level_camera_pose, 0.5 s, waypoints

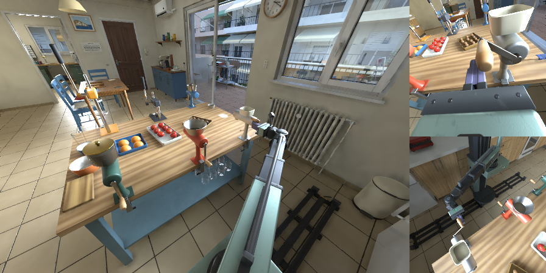R 331 443 809, -58 7 81, 82 0 58, 0. Base. Camera 1442, 0 55 84, 100 0 0
R583611452442507581582500558000 B500500500

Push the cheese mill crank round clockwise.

R597594463445470578582500557000
